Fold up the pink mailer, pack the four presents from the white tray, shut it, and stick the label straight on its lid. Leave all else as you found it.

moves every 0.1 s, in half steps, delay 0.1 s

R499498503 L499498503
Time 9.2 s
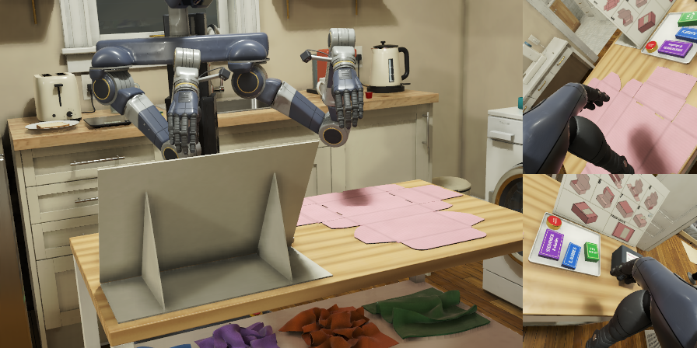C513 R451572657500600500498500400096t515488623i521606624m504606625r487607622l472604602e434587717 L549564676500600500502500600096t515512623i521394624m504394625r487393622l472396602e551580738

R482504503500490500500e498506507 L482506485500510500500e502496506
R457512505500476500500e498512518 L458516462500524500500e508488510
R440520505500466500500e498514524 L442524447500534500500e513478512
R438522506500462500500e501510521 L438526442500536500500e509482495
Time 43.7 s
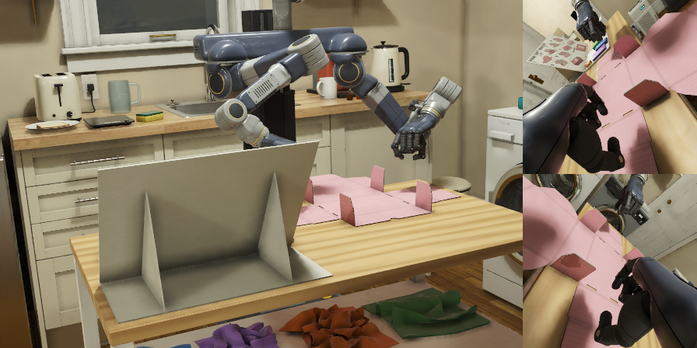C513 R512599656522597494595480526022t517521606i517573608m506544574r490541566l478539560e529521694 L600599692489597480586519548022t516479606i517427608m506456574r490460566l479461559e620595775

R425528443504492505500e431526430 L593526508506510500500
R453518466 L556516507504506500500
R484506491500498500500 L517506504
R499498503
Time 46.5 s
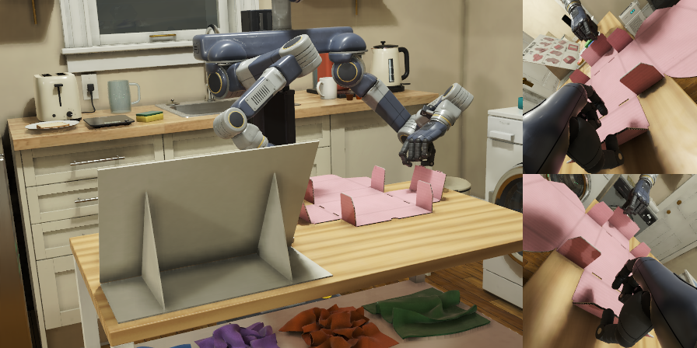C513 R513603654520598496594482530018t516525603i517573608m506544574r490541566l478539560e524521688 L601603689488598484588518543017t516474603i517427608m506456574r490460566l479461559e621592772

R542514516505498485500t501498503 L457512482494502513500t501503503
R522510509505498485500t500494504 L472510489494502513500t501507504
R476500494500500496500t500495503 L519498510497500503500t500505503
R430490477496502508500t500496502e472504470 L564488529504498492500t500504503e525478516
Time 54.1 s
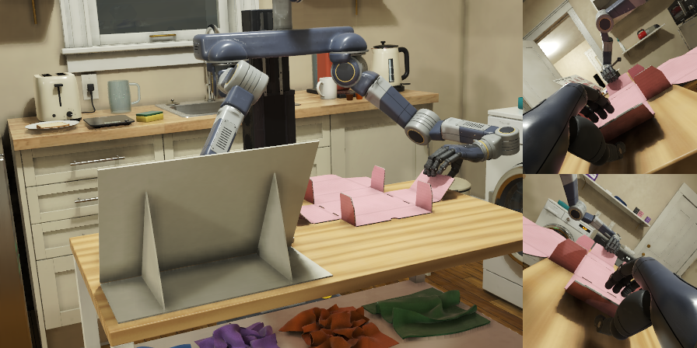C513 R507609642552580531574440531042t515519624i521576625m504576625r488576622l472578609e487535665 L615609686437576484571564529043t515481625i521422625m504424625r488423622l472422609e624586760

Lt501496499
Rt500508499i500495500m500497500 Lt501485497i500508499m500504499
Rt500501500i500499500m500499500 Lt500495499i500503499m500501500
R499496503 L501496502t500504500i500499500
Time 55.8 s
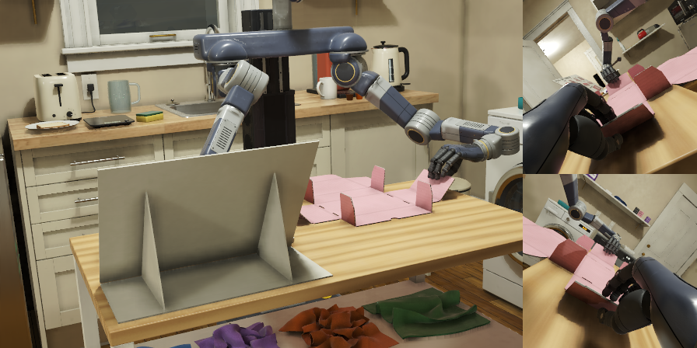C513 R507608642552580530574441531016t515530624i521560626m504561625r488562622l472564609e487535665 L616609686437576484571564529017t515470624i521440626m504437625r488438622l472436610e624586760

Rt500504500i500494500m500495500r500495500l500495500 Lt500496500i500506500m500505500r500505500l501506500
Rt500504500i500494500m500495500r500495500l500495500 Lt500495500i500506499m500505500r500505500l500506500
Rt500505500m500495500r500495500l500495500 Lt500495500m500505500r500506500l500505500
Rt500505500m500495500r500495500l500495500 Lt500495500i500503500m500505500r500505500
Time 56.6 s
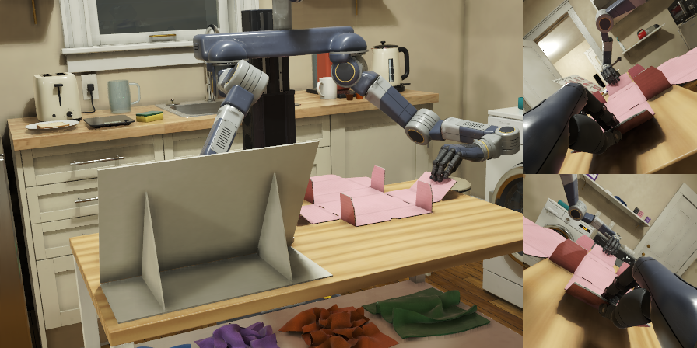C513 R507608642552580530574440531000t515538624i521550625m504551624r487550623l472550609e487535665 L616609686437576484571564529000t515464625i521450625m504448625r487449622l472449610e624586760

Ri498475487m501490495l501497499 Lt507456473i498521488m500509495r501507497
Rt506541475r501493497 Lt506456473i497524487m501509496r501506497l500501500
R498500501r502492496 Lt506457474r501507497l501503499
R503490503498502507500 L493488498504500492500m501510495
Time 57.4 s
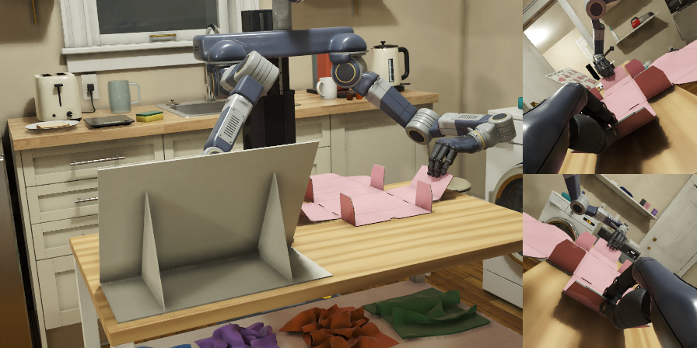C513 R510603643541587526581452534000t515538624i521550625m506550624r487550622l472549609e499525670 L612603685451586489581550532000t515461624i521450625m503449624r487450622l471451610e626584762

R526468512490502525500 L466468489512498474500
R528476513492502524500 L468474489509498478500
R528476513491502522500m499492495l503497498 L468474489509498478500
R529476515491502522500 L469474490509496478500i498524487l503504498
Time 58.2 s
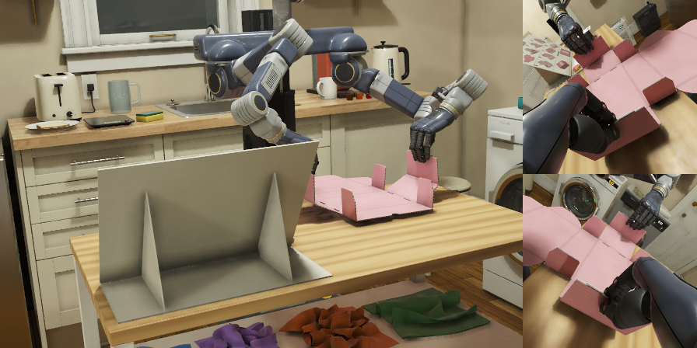C513 R520592648508599513592487538000t515538624i521550625m503550624r486550622l472551610e519510688 L601592681486599504592512537000t515461624i521450625m503449624r487449622l472448610e630574755

R506498504m501493496r503491496 L478494491503496490500
hold
hold
hold
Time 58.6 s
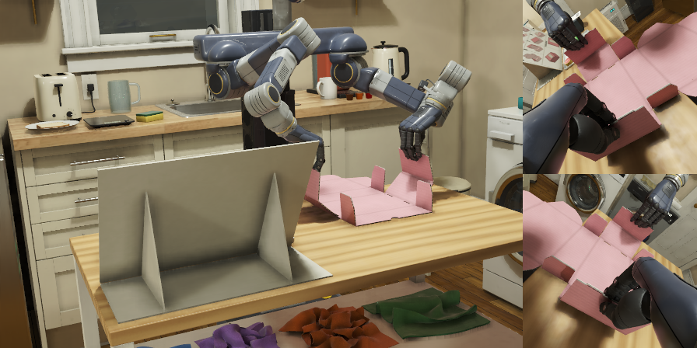C513 R523591649502599511592494538000t515539624i521550625m504550624r488550622l472551610e523510693 L596591679497600508593500537000t515461624i521450625m503449624r487449622l472448610e630570751

Re506512500
Re518528502
Re525542503
Re523544504
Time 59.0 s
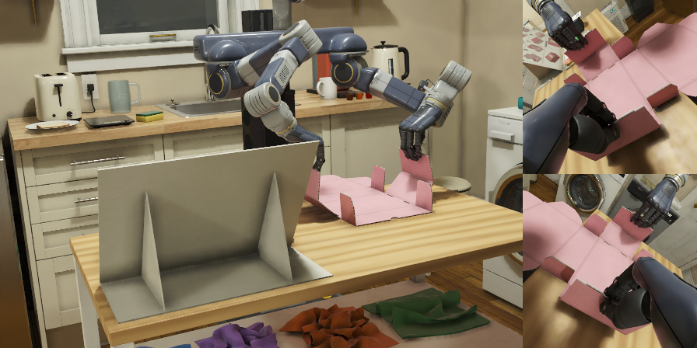C513 R523591649502599511592494538000t515539624i521550625m504550624r488550622l472551610e526515693 L596591679496600508593501537000t515461624i521450625m503449624r487449622l472448610e630570751

R501500504498502501500e522540507 L496500500500498500500
R515496507496502508500e524514523 L486498497502498495500
R531492514493504515500e529494543 L476496492505496490500
R539492518491504521500 L471494490506496487500
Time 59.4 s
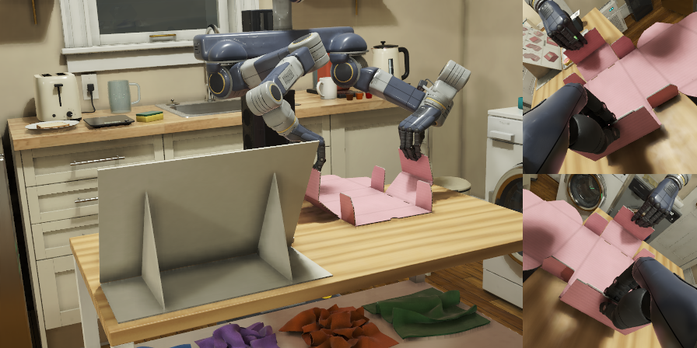C513 R524591649499600509592497539000t515538624i521550625m504550624r488550622l472551610e530519696 L596590678498600509593498537000t515461624i521450625m503449624r487449622l472448610e630569750

R533494515492504518500 L476496492504498488500
R501504502500502500500 L505506502498498505500
R468516489507502478500 L535516514491496522500t506458475r502508496l502507497
R448522481511504468500e450508423 L548520520486496531500e508542555
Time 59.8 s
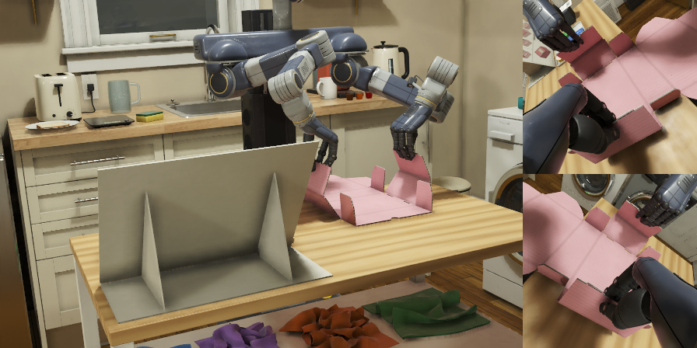C513 R529590651489599505592509538000t515538624i521550625m504550624r488550622l472552610e534519703 L593590677504599511593492537000t515461624i521450625m503449624r487449622l472447610e630567746

R445524480513504467500e434502416 L551520522487498533500
R445522480513502467500e427504419 L553522521487498533500
R448520481512502470500e428514427 L548520520488496530500
R466512489507502480500t506540476m501493497r501491495l501496498 L531512514492496518500
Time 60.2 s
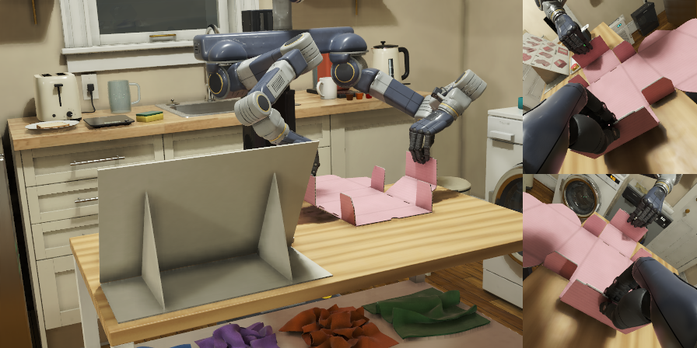C513 R519594647511598514591484538000t515539624i521550625m504551624r488550622l472551609e522520687 L603594681481598502592517536000t515461624i521450625m503449624r488449622l471449610e630575757

R486502497502504493500
hold
R499498503 Lm502510495r501507497l502503499
Rt504532484i498482491m500495497r501493496l501498499 Lt504466484i498519491m502508496r501505498l501502499
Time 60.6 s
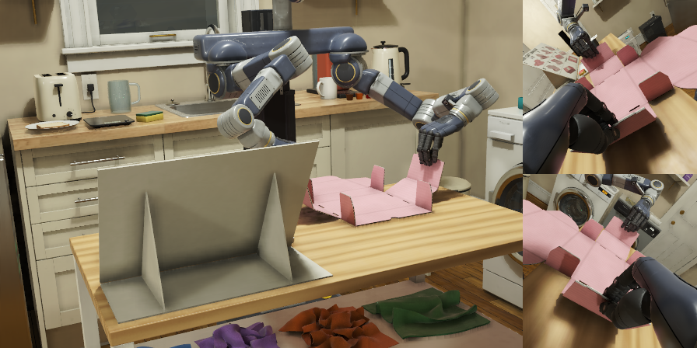C513 R515596645520596517590475536000t515538624i521550625m504551625r488550622l472550609e516521681 L607596683473596498590525536000t515461624i521450625m503449624r488449622l471450609e630578760

Rt501512496i500494498m500498499r500498499l500499500 Lt501488496i499507498m501503499r500502499l500501500
Rt500499500i500501500m500501500r500501500l500501500 Lt500501500i500499500m500499500r500499500l500499500
Rt500498500i499502500m500502500r500502500l499502500 Lt500502500i500497500m499498500r500498500l499498500
Rt500498499i500504500m500504500r500503500l500503500 Lt500502499i500493501m499496499r500496500l501500499
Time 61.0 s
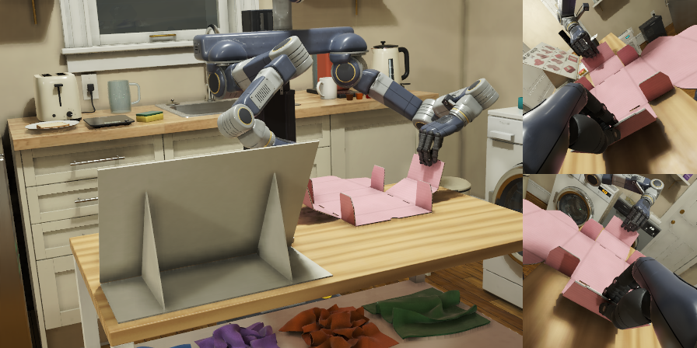C513 R515596645519597517590475536000t515537624i521550626m504551625r488551622l472551609e516521681 L607596683474596499590525537000t515464625i521450626m503449624r488449622l471450609e630578760

Rt500498499i500509501m500505500r500505500l500505500 Lt500502499i500493500m499495500r500495500l500495500
Rt500490500i500514499m500513501r500515500l500513500 Lt500510499i500482499m499488501r499487500l500482500
Rt500482500i500525500m500515500r500519500l499517501 Lt500516500i500479498m500484501r500484500l499478500
Rt500487500i500518499m500514500r500514500l501513501 Lt500512500i500484499m501487501r500487500l500486500
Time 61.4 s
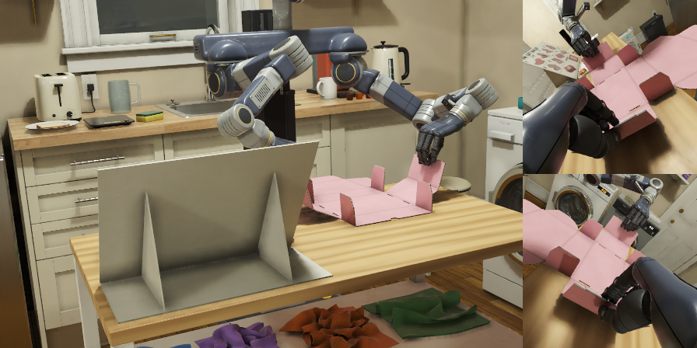C513 R515596645520597517590475535016t515529624i521558626m504561625r488562622l472561609e517521681 L607596683474596498589525537017t515471624i521439625m502439624r487439622l471438609e630578760

Rt500496500i500511499r500508500l500510500 Lt500505501m502491501r500491499l501491500
Ri500501499m500504500l501506499 Li500499501
Lt500499500
R496494501 L499494503
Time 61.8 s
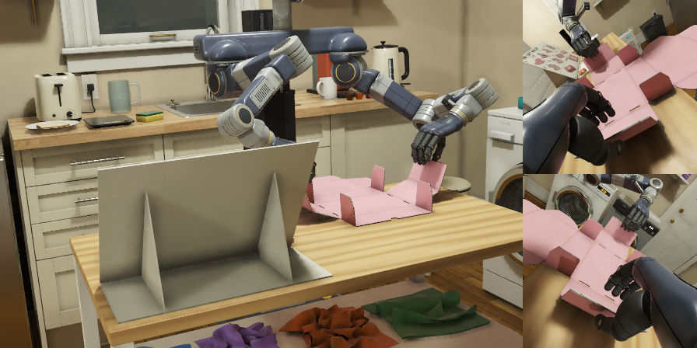C513 R515596645520597517590475535037t515521624i521572625m504572625r488573622l472574609e517521681 L607596683474596498589525537037t515479625i521427625m503428625r487427621l472425609e630578760

R490462497 L506462504
R487430499 L507428506499500498500
R509426518491500499500e515448533 L479426506495500493500
R535444536485502499500e541452559 L445442501489498489500
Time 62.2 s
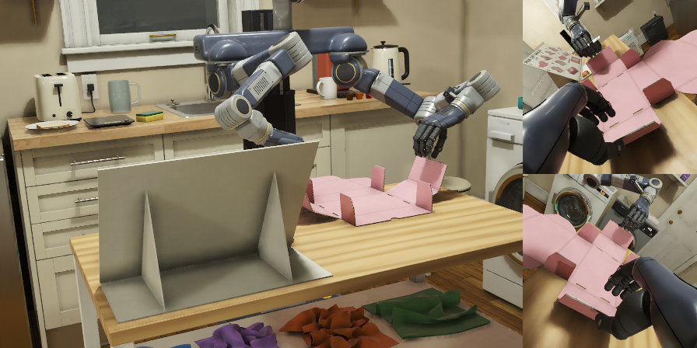C513 R514588645520597517590476535036t515521624i521572625m504572625r488573622l473575609e516518682 L608588683474597498589525537036t515479624i521428626m504427625r487427621l472425609e631575759

R533468532487502500500e538476550 L420464498484496485500
R515490516 L414482498481494484500
R501500502 L441492497488496490500e497508503
L478496498
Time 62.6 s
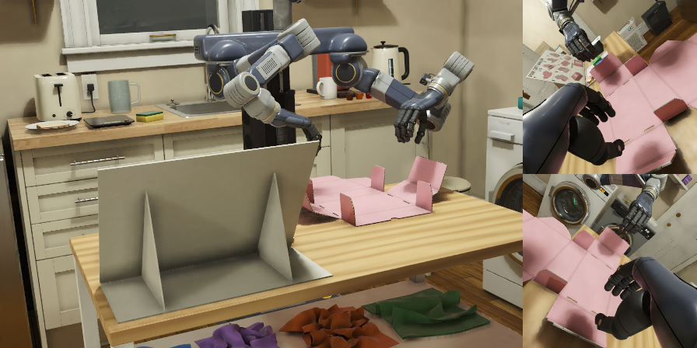C513 R519580650520598509591479536036t515521624i521572625m504572625r488573622l473575609e523511692 L592579682486598486591518537036t515479624i521428626m504427625r487427621l472425609e631575759

hold
hold
R499498503
hold
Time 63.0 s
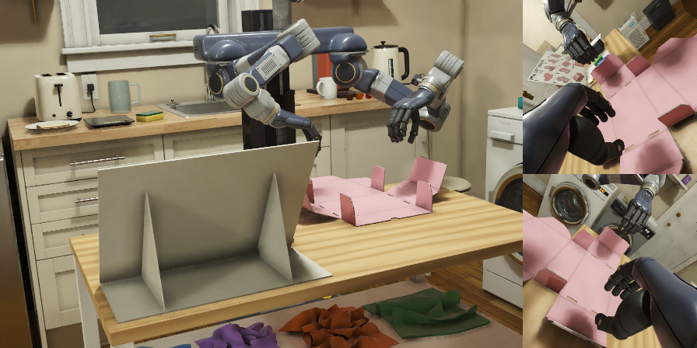C513 R519581650520598509591478536036t515521624i521572625m504572625r488573622l473575609e522511692 L591579682486598486591518537036t515479624i521428626m504427625r487427621l472425609e631575759

hold
R497500499499502498500
R499500496497504499500
R497500493498506501500e502512495
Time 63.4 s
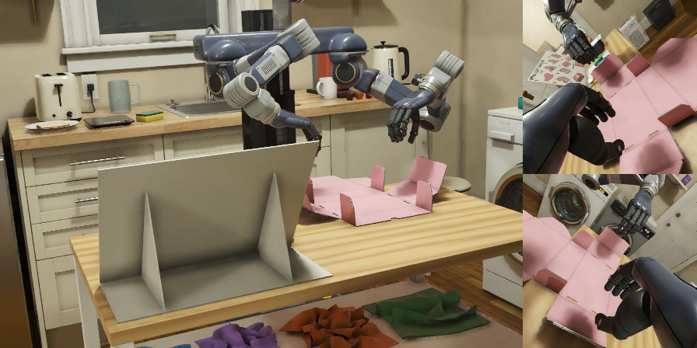C513 R519580649520598509591478536036t515521624i521572625m504572625r488573622l473575609e522511692 L591579682486598486591518537036t515479624i521428626m504427625r487427621l472425609e631575759

R497500486500510500500e504518492
R496504482499512498500e503522490
R496504478499514498500e500522489 L496500501
R495502476499518498500e503526490
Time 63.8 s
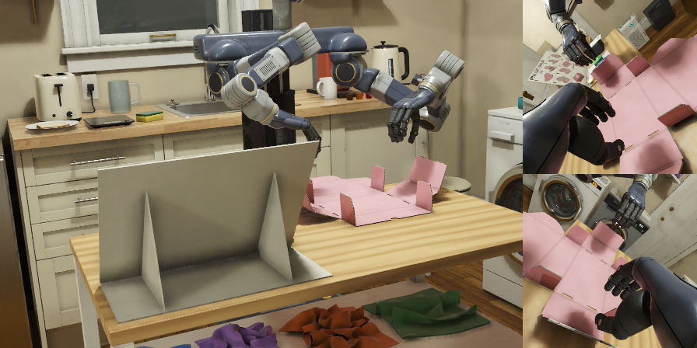C513 R519581646521598507593478530036t515521624i521572625m504572625r488573622l473575609e523514691 L591579682486598486591518537036t515479624i521428626m504427625r487427621l472425609e631575759

R494502472497520497500e503528490
R492504469497520497500e502532489
R493502464496520495500e501538487
R492500462496522495500e501542487
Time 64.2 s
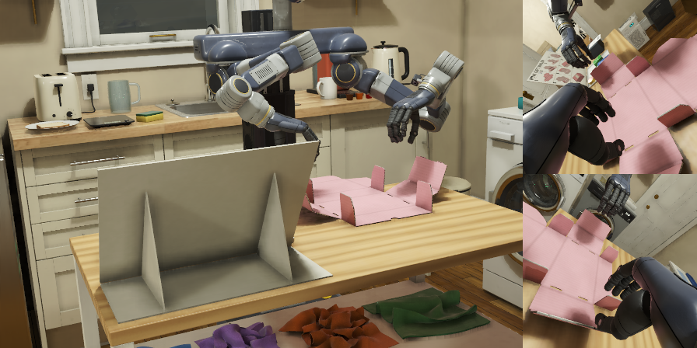C513 R518582640523597502596477517036t515521624i521572625m504572625r488573622l473575609e524519689 L591579682486598486591518537036t515479624i521428626m504427625r487427621l472425609e631576759

R492500460495524493500e502544489
R492498460495524493500e500548487
R492496460495522491500e497554486
R494496462494522489500e495554487
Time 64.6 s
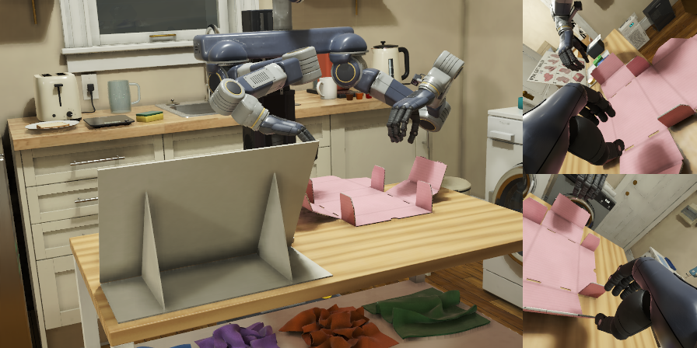C513 R517582629528596495596472499036t515521624i521572625m504572625r488573622l473575609e524532685 L591580682486598486591518537036t515479624i521428626m504427625r487427621l472425609e631576759

R496494461494520489500e497554493
R497490465494518489500e493560492 Le499502498
R501488468495516487500e492566495
R505488473494514485500e487566494
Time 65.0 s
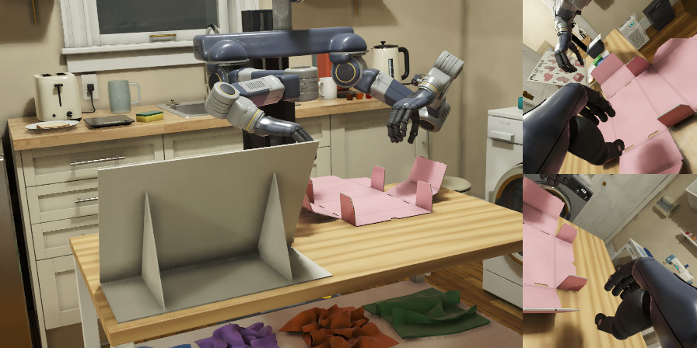C513 R517580621533594487593465488036t515521624i521572625m504572625r488573622l473575609e523541684 L591580682486598486591518538036t515479624i521428626m504427625r487427621l472425609e631576759

R509488479496510482500e487566499
R514488486497506482500e483568500
R517486494497502482500e480570503
R519482499497498482500e476570505
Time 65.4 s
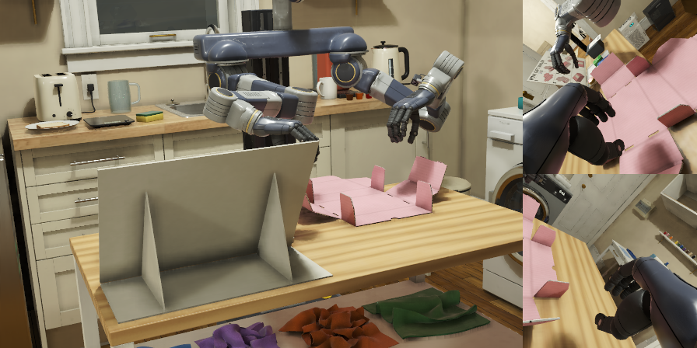C513 R520577616543589483587454481036t515521624i521572625m504572625r488573622l473575609e520555684 L591579682486598486591518537036t515479624i521428626m504427625r487427621l472425609e631576759

R515468505493498488500e472566504
R504448505485498499500e470552500
R494430502476500511500e469530492
R493420505472502517500e472516487
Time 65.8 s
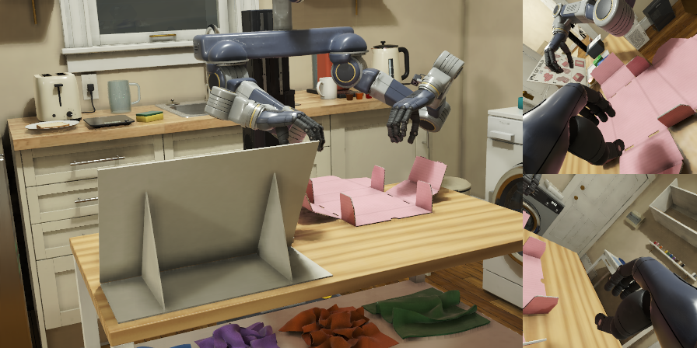C513 R523570616549584478584448485036t515521624i521572625m504572625r488573622l473575609e515569684 L591579682486598486591518537036t515479624i521428626m504427625r487427621l472425609e631576759

R497418510469502520500e472512487
R506422515468500523500e472510487
R515426524468498523500e472510487
R523434532467496521500e470510488
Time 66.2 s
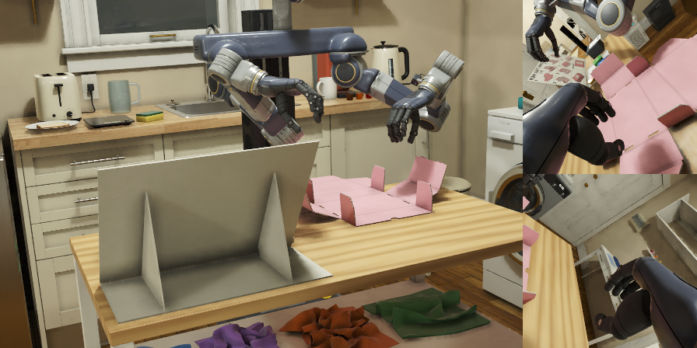C513 R522553617535584459591459495036t515521624i521572625m504572625r488573622l473575609e508571681 L591579682486598486591518537036t515479624i521428626m504427625r487427621l472425609e631575759

R530444540469494520500e470508488
R537454546472490521500e470508488
R543466552474488522500e470506488
R547478557474486522500e471506490
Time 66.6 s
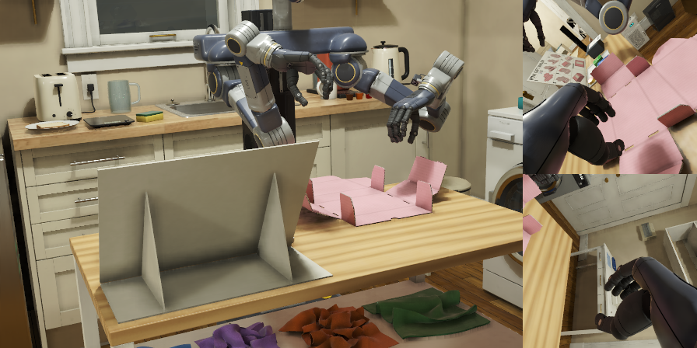C513 R528540624524577441597476507036t515521624i521572625m504572625r488573622l473575609e502573679 L591580682486598486591518537036t515479624i521428626m504427625r487427621l472425609e631576759

R547490562477484524500e469506490
R545502564479484523500e469504490
R545514564483482523500e469504490
R540526560487480522500e464502490
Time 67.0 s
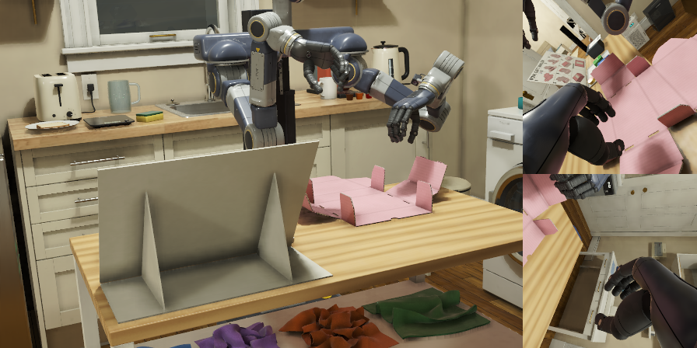C513 R539538637517569430598496520036t515521624i521572625m504572625r488573622l473575609e495574676 L591579682486598486591518537036t515479624i521428626m504427625r487427621l472425609e631576759

R531536548493478520500e452500486
R516548532503478518500e436498483
R502556516515480516500e423494482
R490560508523482511500e416492487 L498498501499500498500
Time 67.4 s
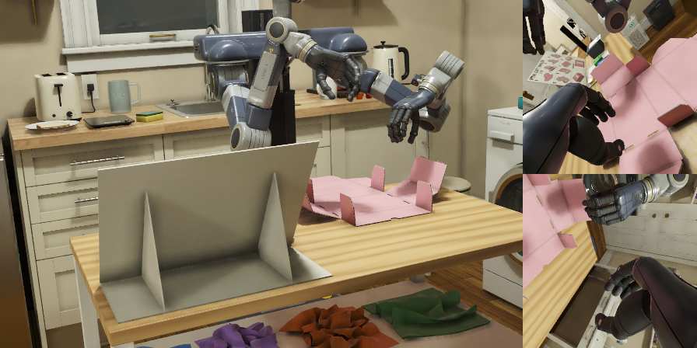C513 R546545648517567428593513535036t515521624i521572625m504572625r488573622l473575609e485574673 L591580682486598486591518537036t515479624i521428626m504427625r487427621l472425609e631576759

R481558505528486507500e416494493
R474556505532490505500e421496500
R471554507534494504500e424492503
R469550508535498502500e427492506
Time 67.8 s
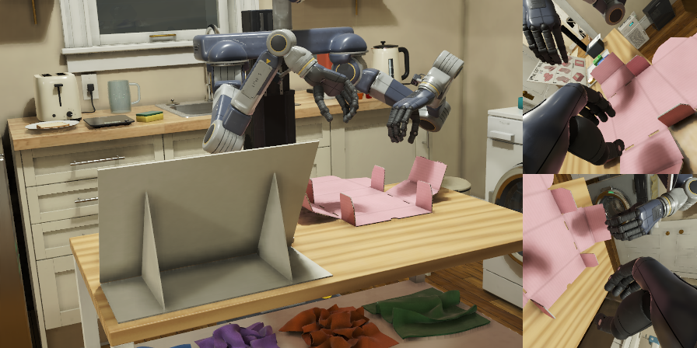C513 R542561650518583447587511548036t515521624i521572625m504572625r488573622l473575609e463572671 L591579682487598485591518537036t515479624i521428626m504427625r487427621l472425609e631575759

R467544508534502500500e433494510
R467540510534504500500e440494512
R467536510532504499500e447494513
R469530509529504498500e452494514
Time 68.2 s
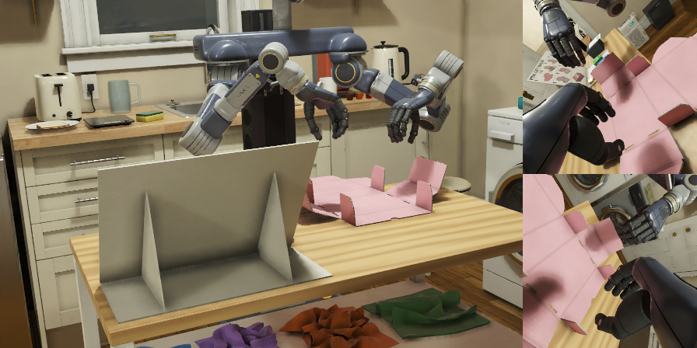C513 R535571653517594470588499548036t515521624i521572625m504572625r488573622l473575609e449571674 L591579682487598485591518537036t515479624i521428626m504427625r487427621l472425609e631576759

R473524508526506496500e458494514
R477520507525508497500e464496513
R479516506523508498500e471496513
R481514505518506497500e476496511
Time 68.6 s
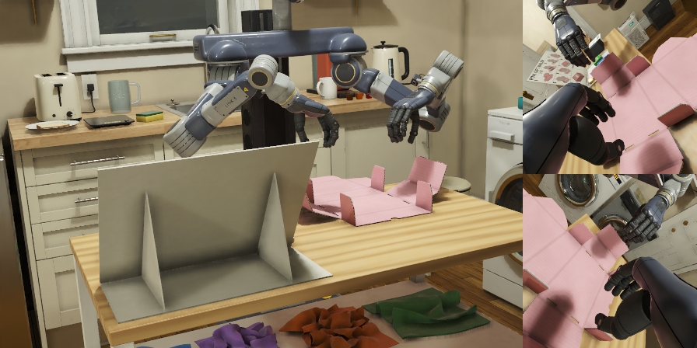C513 R530576654518597486590490543036t515521624i521572625m504572625r488573622l473575609e443570676 L591579682487598485591518537036t515479624i521428626m504427625r487427621l472425609e631576759

R484510504514504497500e480498510
R489506504510504498500e485498506
R493504503508504499500e491498504
R494502502
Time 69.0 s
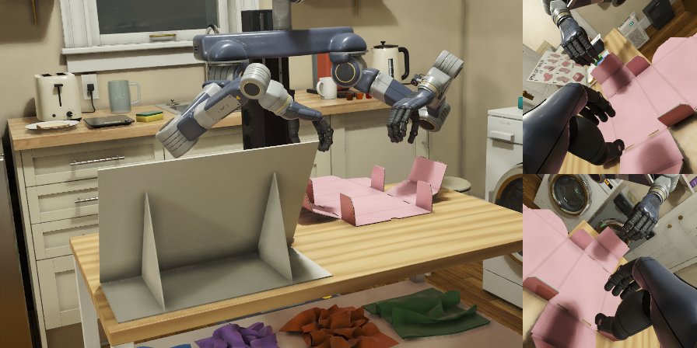C513 R527579655519598497591484538036t515521624i521572625m504572625r488573622l473575609e438570678 L591579682487598485591518537036t515479624i521428626m504427625r487427621l472425609e631576759

hold
hold
R500502506 L495504498
R499516526497500497500 L475526473507502497500t500509500i500491500m500491500r500491500l500491500
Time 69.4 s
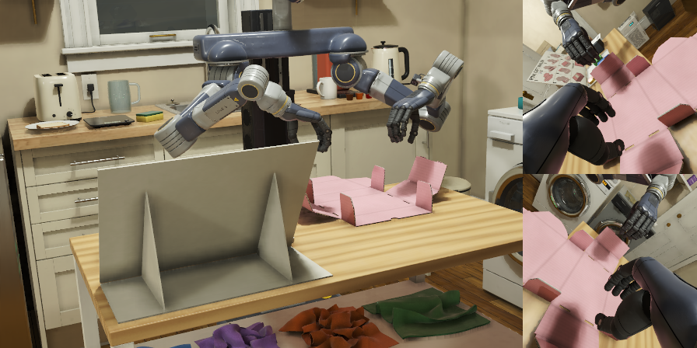C513 R526579655519598498591483537036t515521624i521572625m504572625r488573622l473575609e437570679 L591579682487598485591518537036t515479624i521428626m504427625r487427621l472425609e631575759

R497530548496502495500 L454550445516502496500t500517500i500483500m500483500r500484501l500484499
R494536558494502496500 L444560431519502493500t500524500i500476500m500478500r500476500l500480496
R494538558493500494500e479542546 L442562430519502493500t501526498i500478499m500475499r501478500l500481493e469480424
R496538557493500494500 L443562434519502493500m500482500l500487494
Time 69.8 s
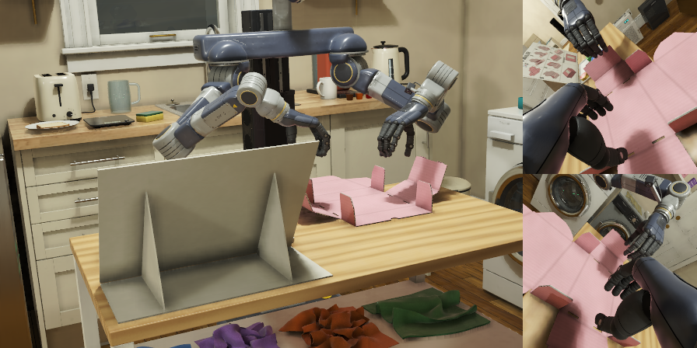C513 R526585664522598495591482537036t515521624i521572625m504572625r488573622l473575609e434577685 L583589672489599495592512537069t515494625i521411626m504411626r487411622l472409608e627574748

R497538555496502495500 L450562440517500494500i500492498r500492500
R500540539497502497500 L465562458511500496500r500495500
R500542522 L481562479l500499500
R500542511 L495560493
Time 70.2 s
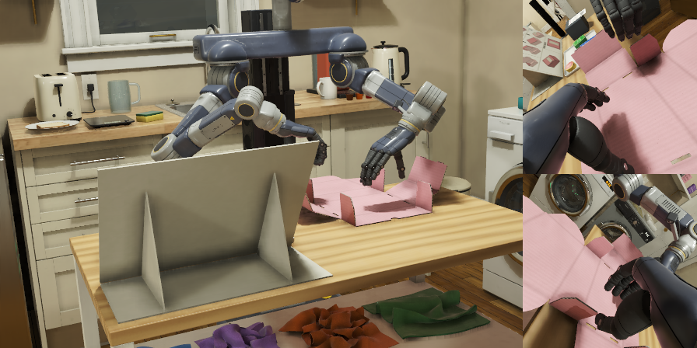C513 R525594674525596492591479537036t515521624i521572625m504572625r488573622l473575609e431586696 L573602660494599509593503537096t516512623i521395624m503393626r488394622l472396602e619571734

R500540504 L500558500
R501542502e500516522 L501558502500500500500e491518505
R501540502 L499554503e493514505
R498524501 L499532503
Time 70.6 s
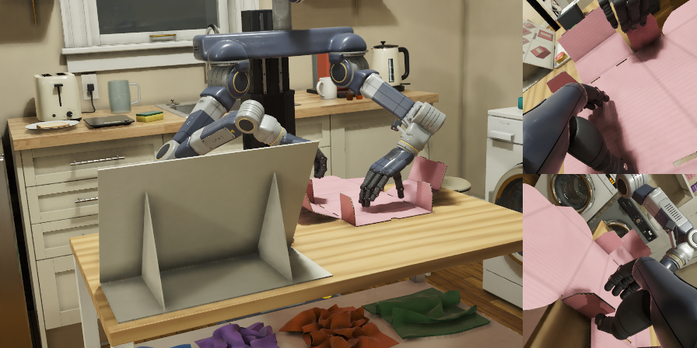C513 R526603675525596491591479537036t515521624i521572625m504572625r488573622l473575609e431592702 L572616659494599509593503537096t516512623i521395624m503393626r488393622l472396602e616576735

hold
hold
Lt500498501m500499501
R502498499
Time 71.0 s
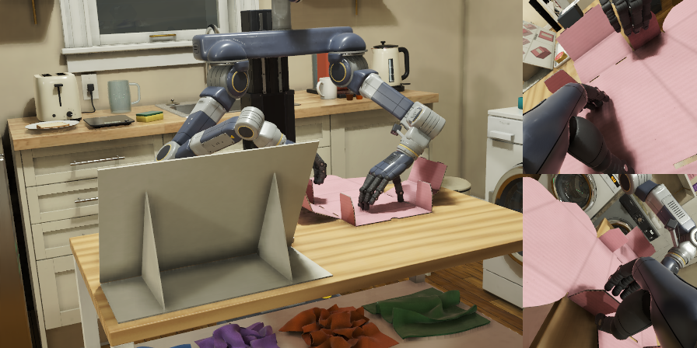C513 R525606675525596491591479537036t515521624i521572625m504572625r488573622l473575609e431593704 L572617658492599507593504538096t515514622i521395624m504394625r488393622l472396602e616577735

Lt499497501
hold
Rt500501500i500501500r500498499l500499500 Lm499498501
Rt500505500i500497500m500496500r500494499l500494500
Lt499496500
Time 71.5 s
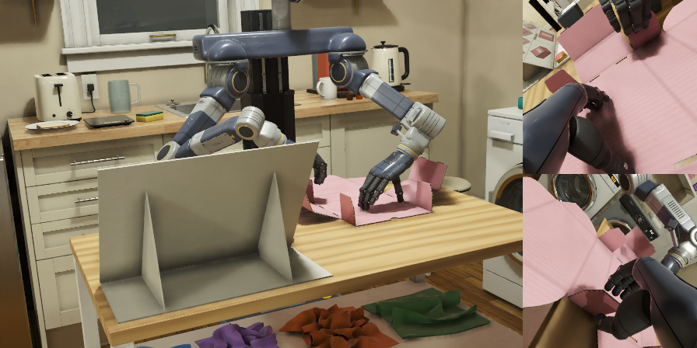C513 R525606675525596491591480537036t515522624i521573625m504572625r488572622l473574609e431593704 L572617658493599507593504538096t516513623i521395624m505394625r488393622l472396602e616577735

Rt500504500m500496500r500495500l500495500
Rt500504500i500497500m500496500r500496500l500495500
Ri500497500m500496500r500496500l500495500 Lt498495501
Rt500504500i500497500m500496500r500496500l500495500 Lt499494502m498499502
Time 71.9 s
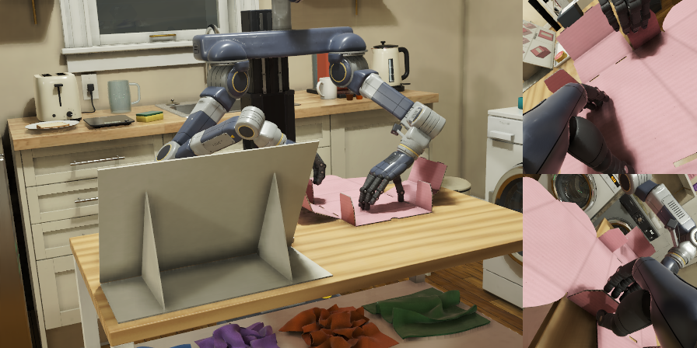C513 R525606675525596491591480537025t515527624i521568625m504567625r488565621l473567609e431593704 L572617658493600507593504538096t516513622i521395624m505393625r488393622l472396602e616577735

Rt500504500i500497500m500496500r500496500l500496500 Lt499493502
Ri500497500m500496500r500496500l500496500 Lt498494501
Rt499504500i500497500m500496500r500496500l500496500
Rt499504500i500497500m500496500r500496500l500496500 Lt498495501
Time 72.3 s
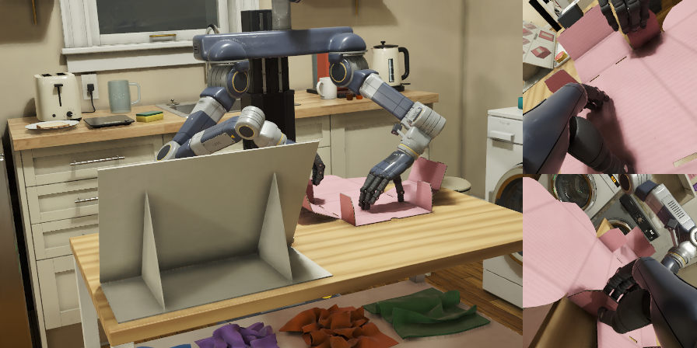C513 R526606675525596491591480537016t515532624i521564625m504561625r488560621l473561609e431593704 L572616658493599507593504538096t515512622i521395624m504393625r488393622l472396602e616577735

Rt500504500i500497500m500496500r500496500l500496500 Lm498500501
Rt500504500i500497500m500496500r500496500l500496500
Rt500504500i500497500m500495500r500496500l500496500
Rt500504500i500497500m500495500r500496500l500496500 Lm498500501
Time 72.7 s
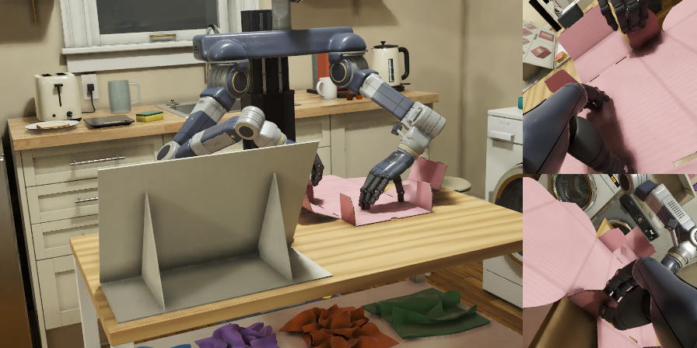C513 R525606675525596491591480537008t515536624i521561625m504557625r488556621l473556609e431593704 L572616658493599507593504538096t515513622i521395624m504393625r488393622l472396602e616577735

Rt500504500i500497500m500495500r500496500
Rt500499500i500496500m500496500r500501500
Rm501500500r500501500
Ri500496500
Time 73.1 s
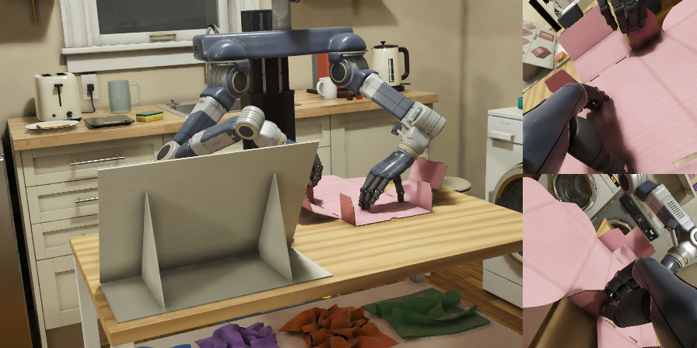C513 R525606675525596491591480537003t515536625i521557625m504552626r487554622l473553609e431593704 L572616658493599507593504538096t515512622i521395624m504393625r488393622l472396602e616577735

R502500493508498504500i500496500 Lm498501501
R505498485520496507500i500496501
R509496478527494509500t500503499i500499500r500499500
R511494477527494509500t501509498i500497499m500497499 Lt498495501
